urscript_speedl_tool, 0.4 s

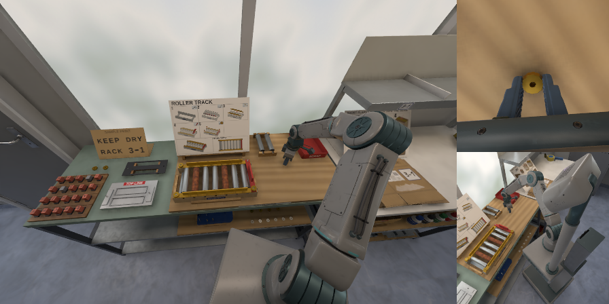R 334 692 549, 0 100 0, -51 0 -86, 23. Base. Head 18 48. Camera 732, 0 74 67, 100 0 0

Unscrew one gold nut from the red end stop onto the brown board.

speedl(in_tool([0.002, -0.002, 0.013, 0.00, 0.00, 0.00]), a=5)
rq_move(210)
set_base([0.000, 0.000, 0.000])
set_head([0.00, 0.00])
